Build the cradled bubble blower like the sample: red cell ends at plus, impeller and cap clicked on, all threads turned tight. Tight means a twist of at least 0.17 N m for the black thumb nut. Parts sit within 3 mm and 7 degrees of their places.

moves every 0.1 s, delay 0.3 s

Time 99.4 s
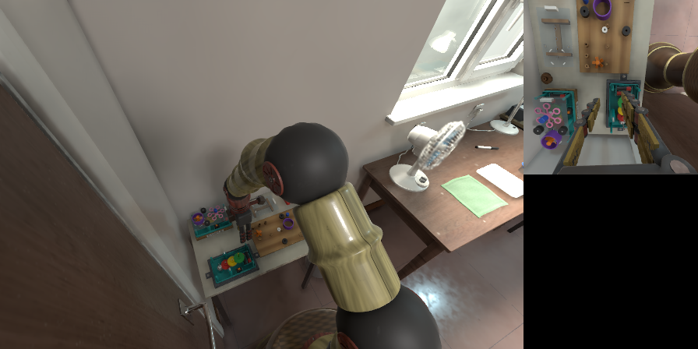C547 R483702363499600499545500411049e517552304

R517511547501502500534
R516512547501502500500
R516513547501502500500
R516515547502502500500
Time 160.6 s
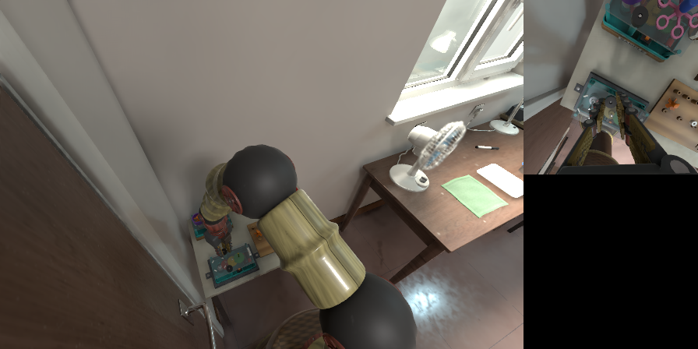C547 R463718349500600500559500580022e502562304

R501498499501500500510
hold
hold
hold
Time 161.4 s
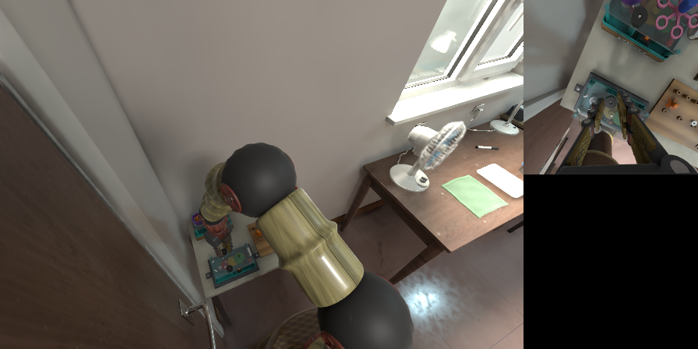C547 R463718349500600500559500580031e502561305

R501498500500458500500
R501497499499447500500
R501498499499445500500
R501499500500446500500
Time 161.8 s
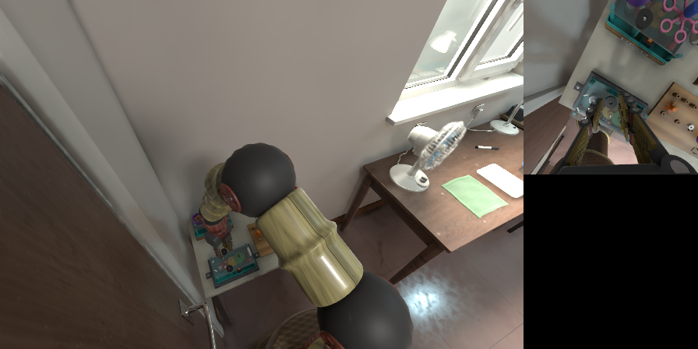C547 R463718349500600500541500591032e502561305

R501499500500446501500
R501498499500445501500
R502498499500445500500
R501498499500445500500
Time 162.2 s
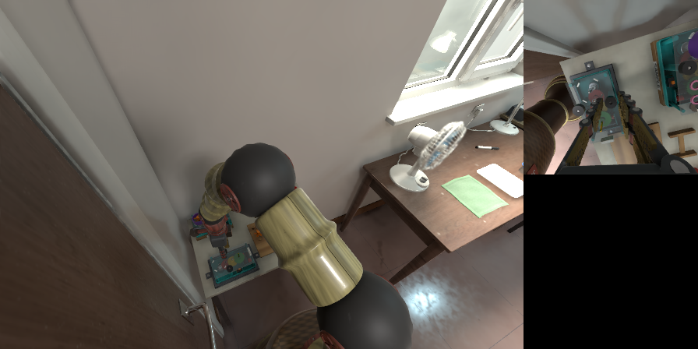C547 R463718349501600500474500597032e502562305

R501498500499445500500
R501498500499445500500
R501498500500446500500
R500498499500446500500
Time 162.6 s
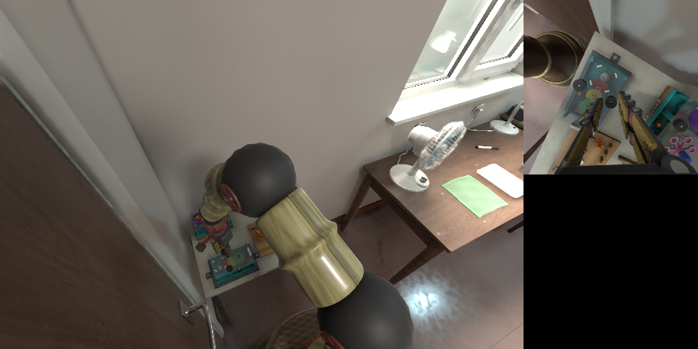C547 R463718349500600500413500549032e502561305

R501498499500445500500
R501498499500445500500
R501499499500445501500
R501499499499445501500
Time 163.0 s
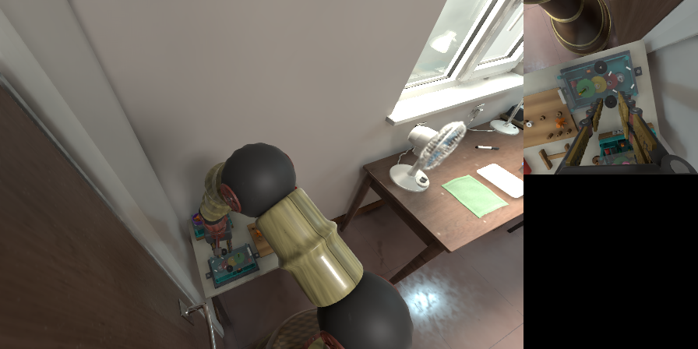C547 R463718349500600500407500463032e502562305

R501498499500446500500
R501498499500446500500
R501498499500445500500
R501498499500445500500
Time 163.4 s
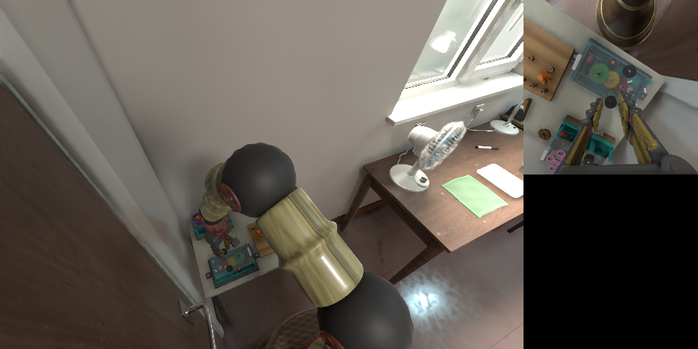C547 R463718349500600500462500408032e502562305

R501498499500445500500
R501498499500445500500
R501498499500446500500
R501498499500446500500
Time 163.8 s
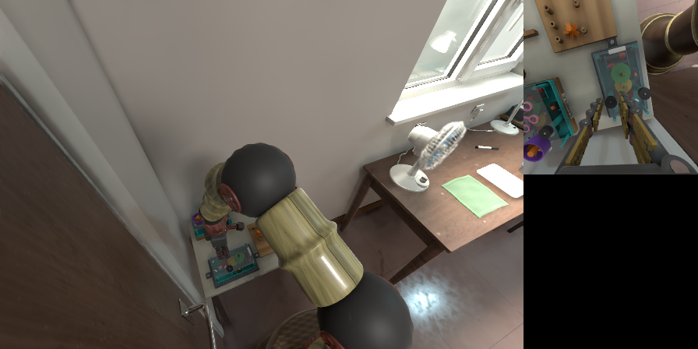C547 R463718349500600500530500405032e502561305

R501499499499445500500
R501499499499445501500
R501498499500449501481
R502498499500467500500
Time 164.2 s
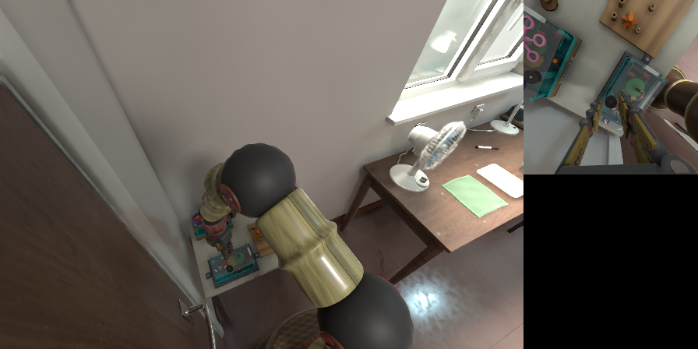C547 R463718349500600500593500463032e502562305

hold
hold
hold
hold
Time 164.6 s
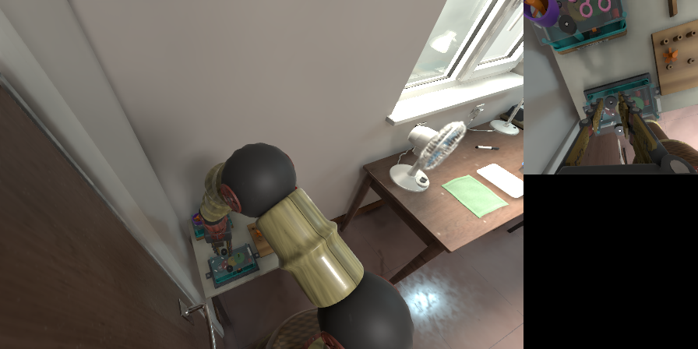C547 R463718349500600500598500521032e502562305

hold
hold
hold
hold
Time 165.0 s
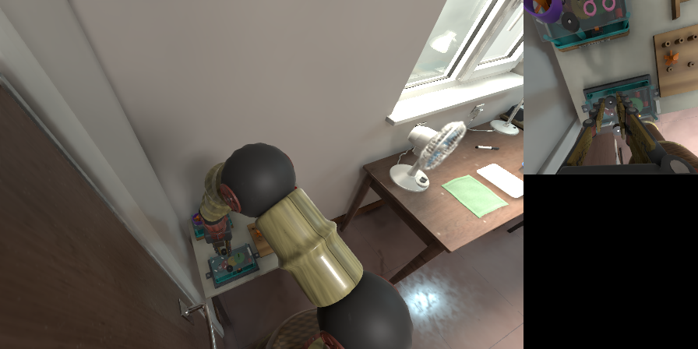C547 R463718349500600500598500521023e502562305

R501498499500503501500
R501498500500522500500
R500498500501542500500
R500498500501553500500
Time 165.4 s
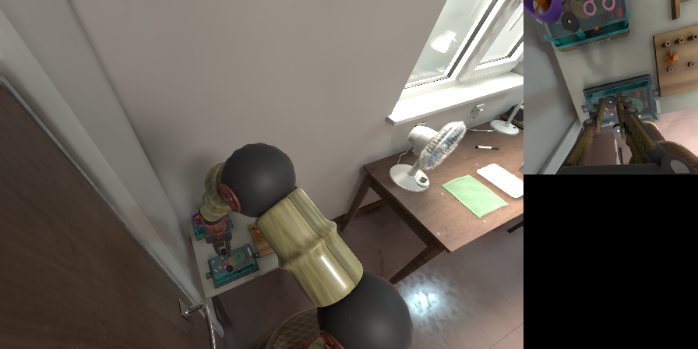C547 R463718349500600500598500521022e502562305

R501499499501554500500
R501499500500555500500
R501498500500555500500
R502498499501555500500
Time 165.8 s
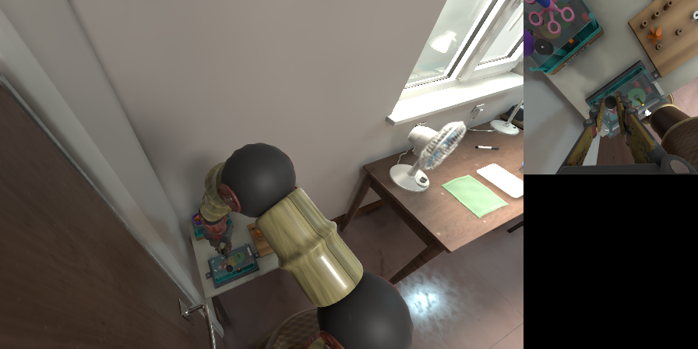C547 R463718349500600500596500471022e502562305

R502498499501554500500
R501499499500555500500
R501499500500555500500
R501498499500555500500
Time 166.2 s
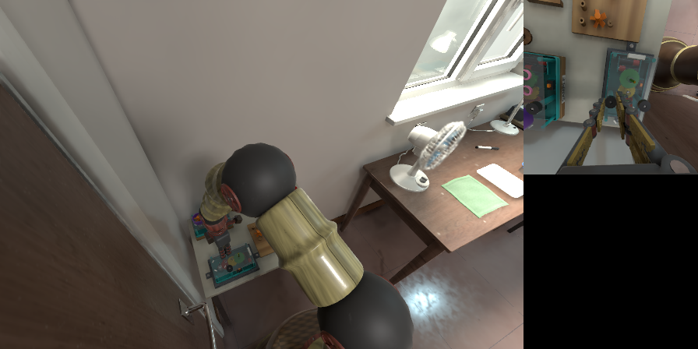C547 R463718349500600500538500407022e502561305

R501498499501555500500
R501499499501555499500
R501499499500554499500
R501498499500554500500
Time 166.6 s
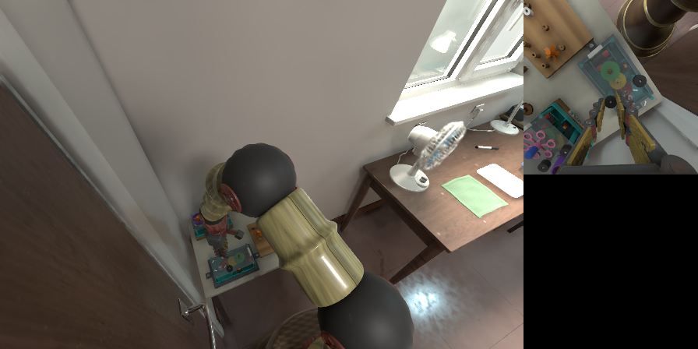C547 R463718349500600500470500405022e502562305

R502498499501555500500
R501498499501555500500
R501499499501555500500
R501499499500555500500
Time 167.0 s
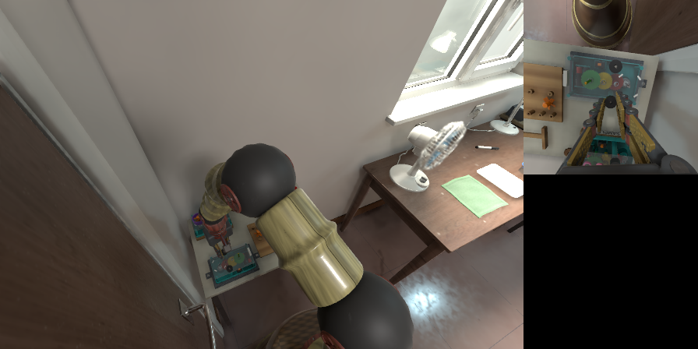C547 R463718349500600500411500454022e502562305

R501498498500555500500
R501498498500555499500
R501498498500555499500
R501499499500555500500
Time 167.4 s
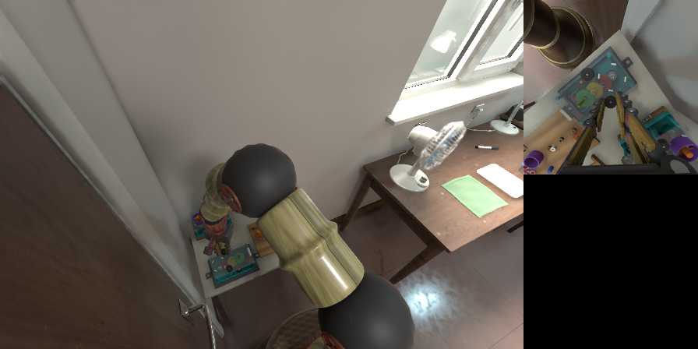C547 R463718349500600500405500532022e502562305

R501499499500554500500
R500499499500554500500
R500498499500555500500
R500498499500555500500
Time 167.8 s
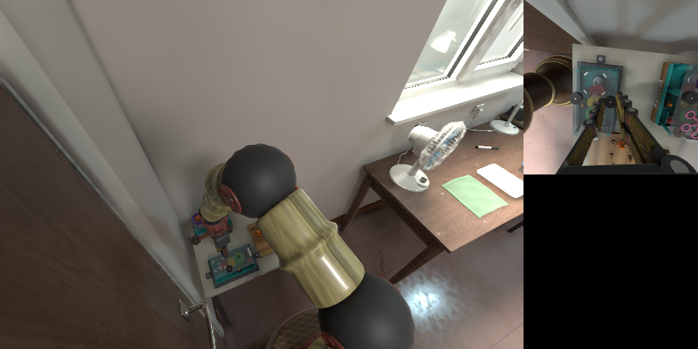C547 R463718349500600500457500590022e502562305

R500498500500551500500
R500498500500533500500
R500498500500513500500
hold
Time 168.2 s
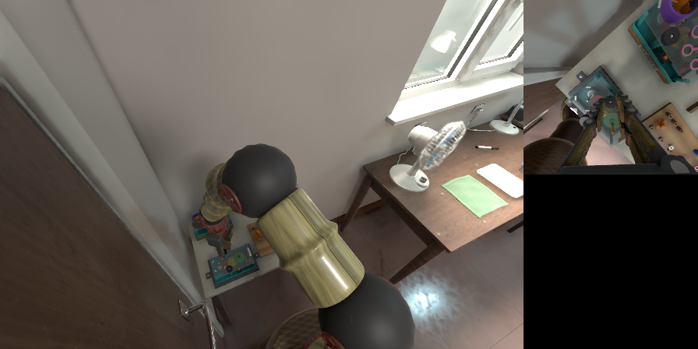C547 R463718349500600500533500594022e502562305

hold
R500498499500500500510
hold
hold
hold
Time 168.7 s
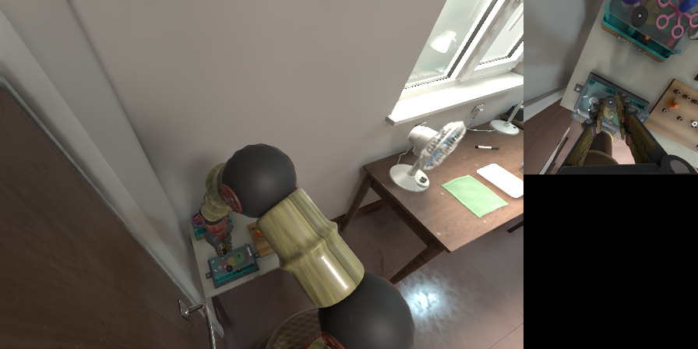C547 R463718349500600500560500580022e502562305

hold
hold
R502498500500496500500
R502498499500478500500
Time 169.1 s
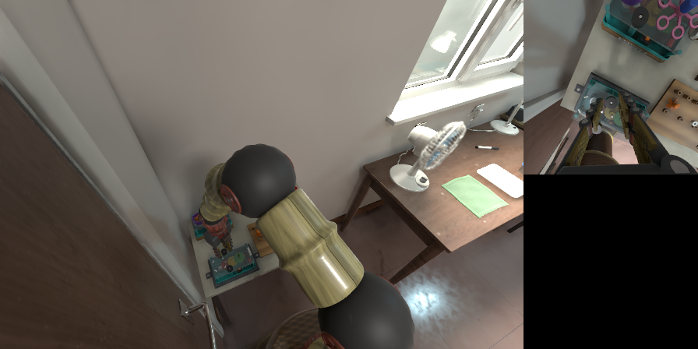C547 R463718349500600500560500580032e502562305

R501498499500458500500
R501498499500447500500
R501498499500445500500
R501499499500445501500
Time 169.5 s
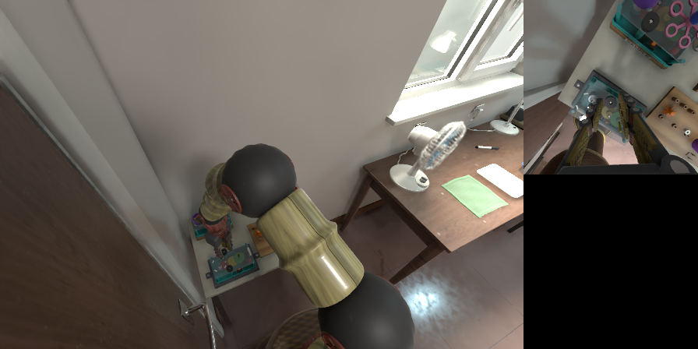C547 R463718349500600500533500595032e502562305

R501499499500445501500
R502498500500446500500
R501498500500446500500
R501498500499445500500
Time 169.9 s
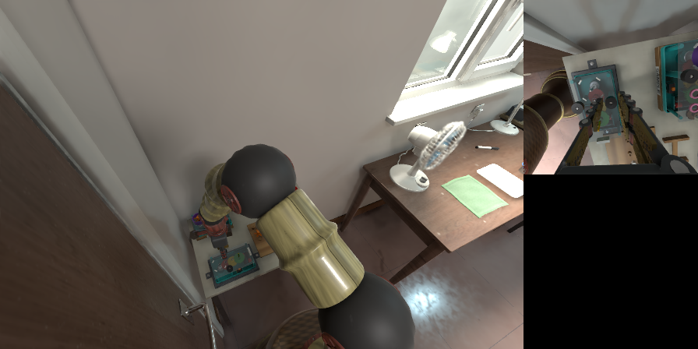C547 R463718349500600500455500589032e502562305

R501498499499445500500
R501498499500445500500
R501499499500445500500
R502499499500445500500
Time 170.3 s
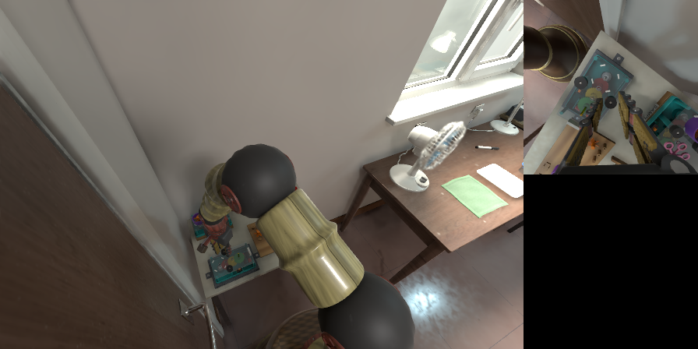C547 R463718349500600500408500540032e502562305

R501498500500446500500
R501498500500446500500
R501498500499445500500
R501498499499445500500
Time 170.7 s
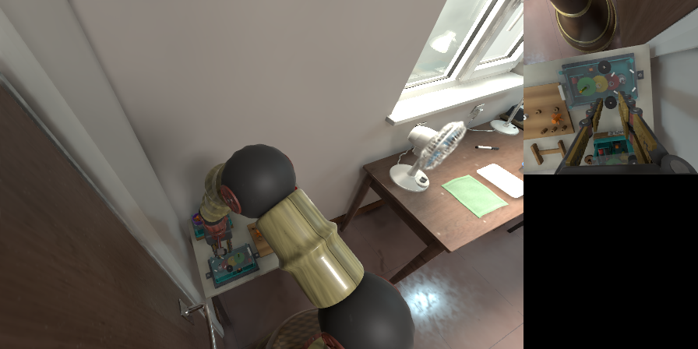C547 R463718349500600500411501454032e502562305

R501498499500445501500
R501498499500445501500
R501498499500446500500
R501498499500446500500
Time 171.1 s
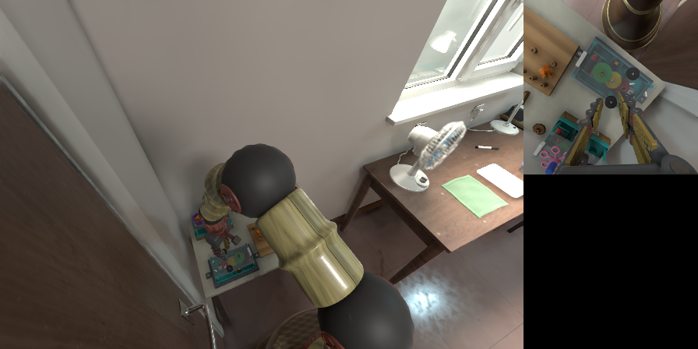C547 R463718349500600500462500408032e502562305

R501499499500445500500
R501499500500445500500
R501498499500445500500
R501498499500445500500
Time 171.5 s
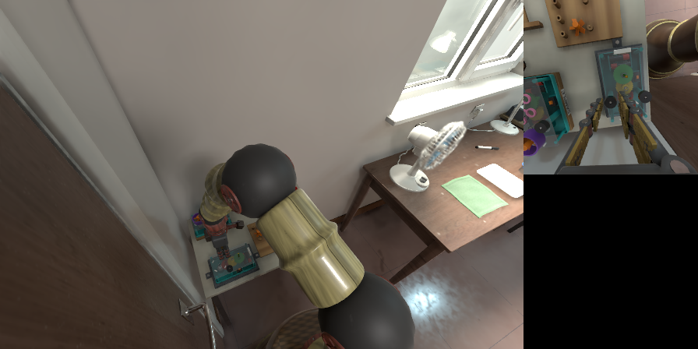C547 R463718349500600500539500408032e502562305

R501498499499445500500
R501498499499446500500
R501498500500449501481
R501498499500467501500
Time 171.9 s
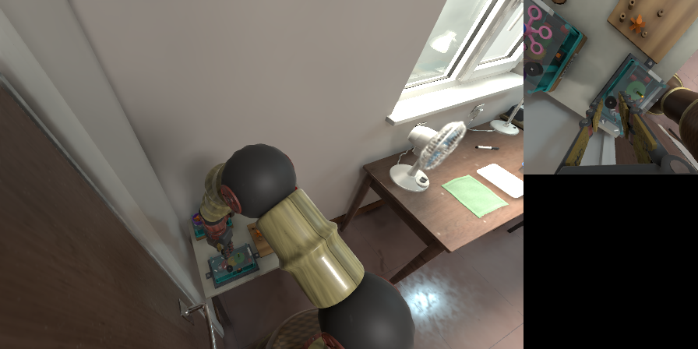C547 R463718349500600500593500464032e502562305

hold
hold
hold
hold
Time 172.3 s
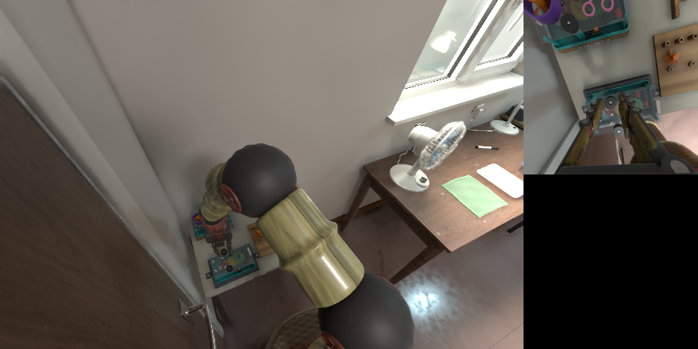C547 R463718349500600500598500521032e502562305

hold
hold
hold
hold
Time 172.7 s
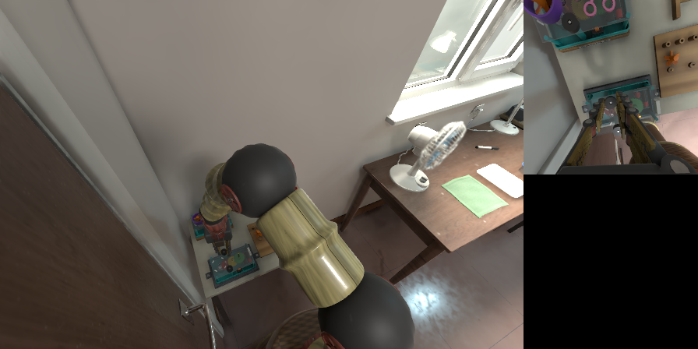C547 R463718349500600500598500521023e502562305

R501499499500503500500
R501499499500522500500
R501499499500542500500
R501499499500553500500
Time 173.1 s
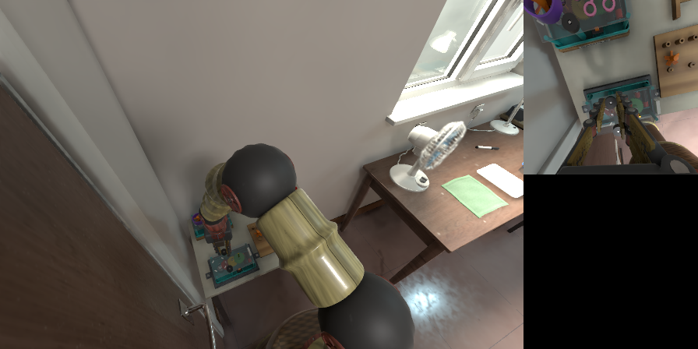C547 R463718349500600500598500520022e502562305

R501499499501554500500
R501499499501555500500
R501499499500555500500
R501499499500555500500
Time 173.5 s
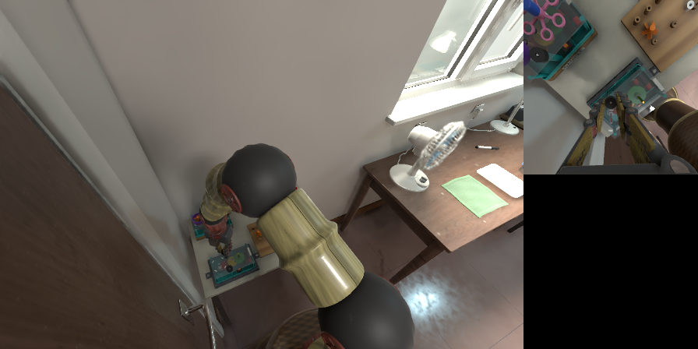C547 R463718349500600500588500453022e502562305

R501499499500555500500
R501499499500555500500
R501499500500554500500
R501499500500554500500
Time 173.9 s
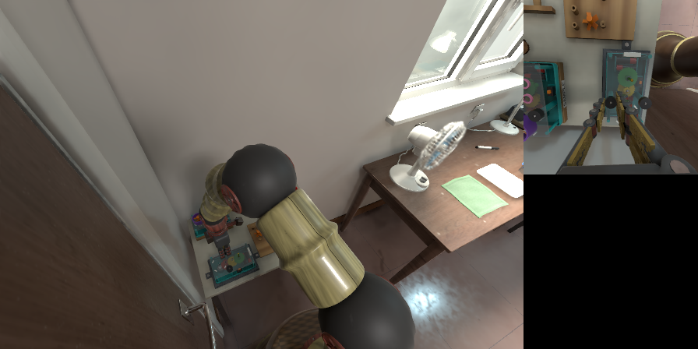C547 R463718349500600500538500407022e502562305

R501499499500555500500
R501499499500555500500
R501499499500555500500
R501499499501555500500
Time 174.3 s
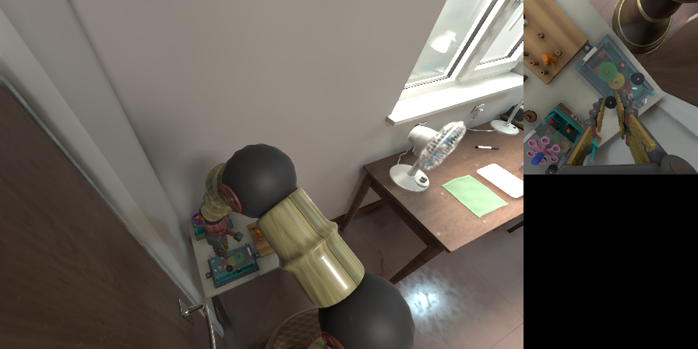C547 R463718349500600500452500412022e502562305

R501499499501555499500
R501499499500555499500
R501499499500555500500
R501499499501554500500
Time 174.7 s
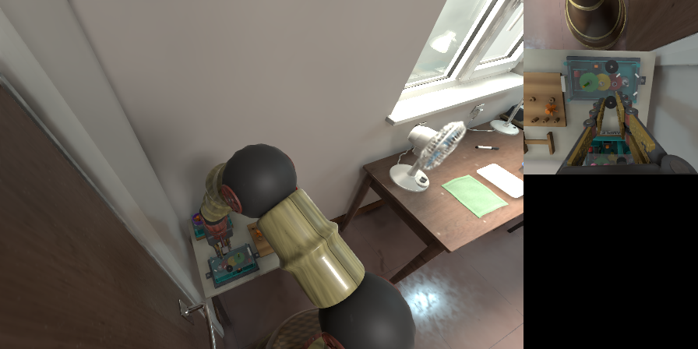C547 R463718349500600500407500464022e502562305

R501499499501554500500
R501499499500555500500
R501499499500555500500
R501499499500555500500
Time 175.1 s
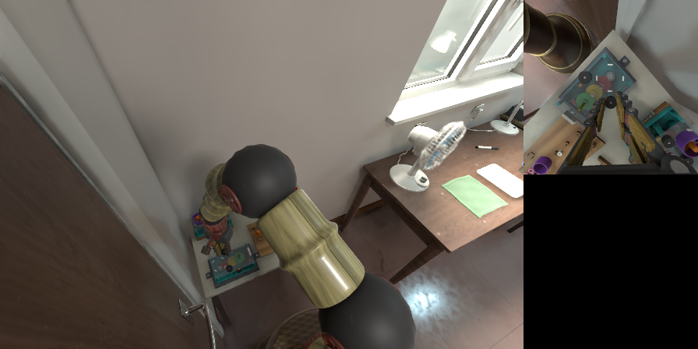C547 R463718349500600500409500541022e502562305

R501499499500555500500
R501499499500555500500
R501499499500555499500
R501499499500555499500
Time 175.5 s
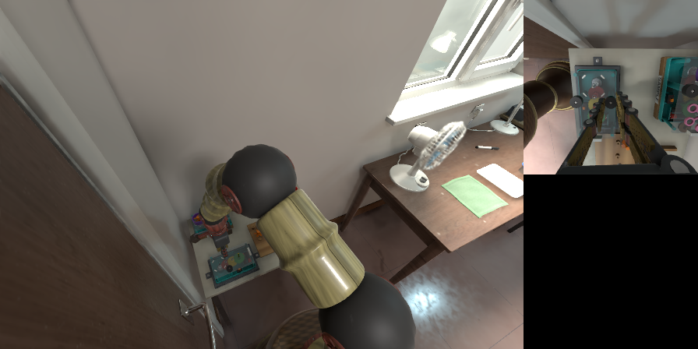C547 R463718349500600500465500594022e502562305

R501499499500551500500
R501499499501533500500
hold
hold
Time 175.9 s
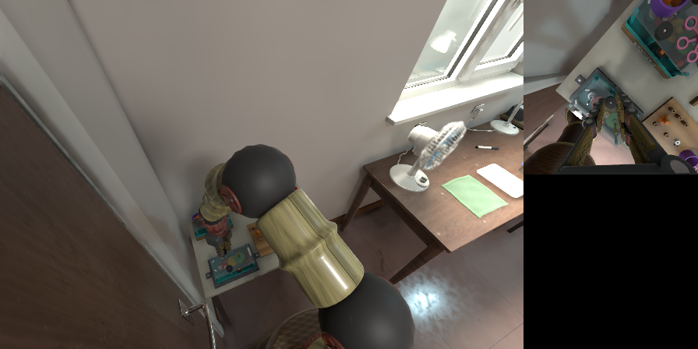C547 R463718349500600499550501587022e502562305

hold
R501499499500500500510
hold
hold
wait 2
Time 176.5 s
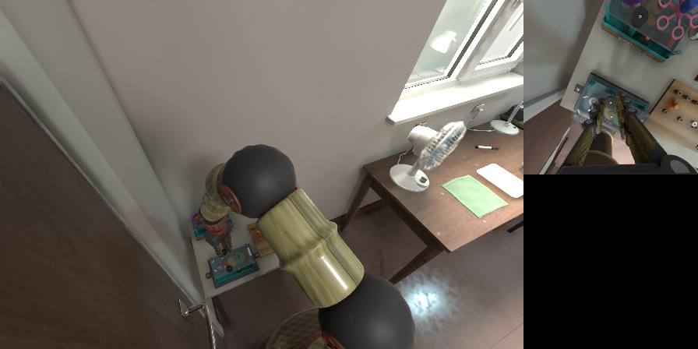C547 R463718349500600500559500580022e502562305

hold
hold
hold
R502498499500488500500
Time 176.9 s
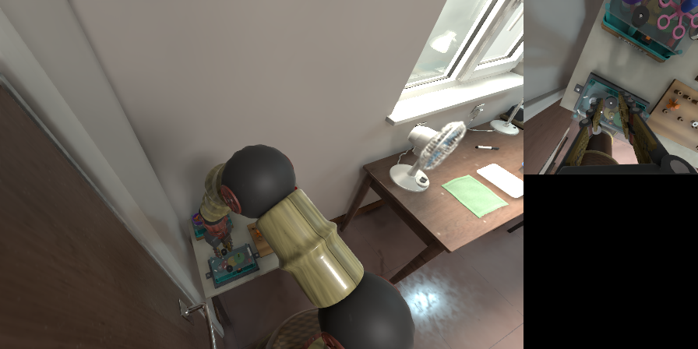C547 R463719349500600500559500580032e502562305

R501498499500467500500
R501498499500451500500
R501498500500446501500
R502498500500445501500
R502498499500445500500
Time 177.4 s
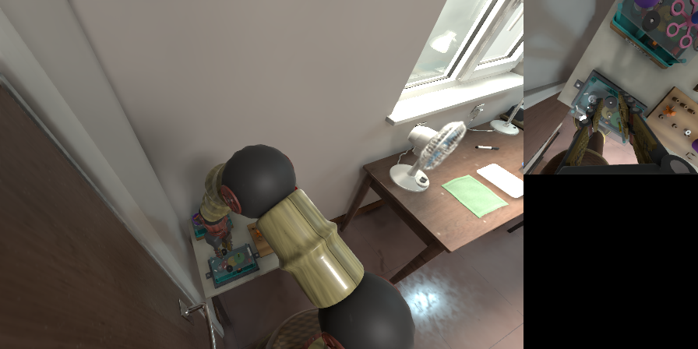C547 R463719349500600500541500591032e502562305

R501498499500446500500
R500498499499446500500
R501498500499445500500
R502499500500445500500
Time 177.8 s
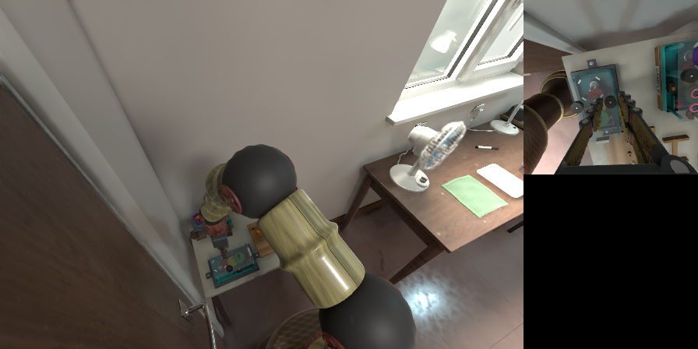C547 R463718349500600500455500589032e502562304

R502499499500445500500
R501498499500445500500
R501498499500445501500
R501498500499446501500
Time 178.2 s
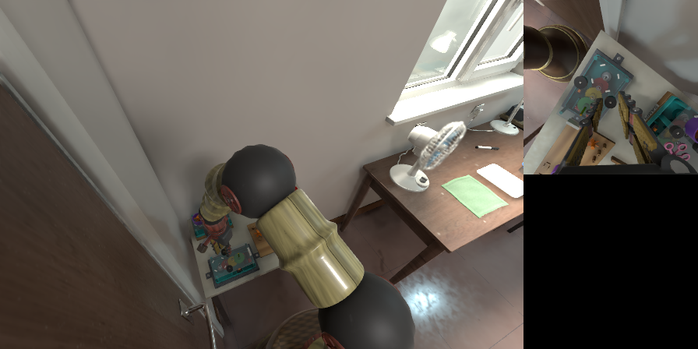C547 R463719349500600500405500531032e502562305

R501498500499446500500
R500498500500445500500
R501499499500445500500
R501498498500445500500
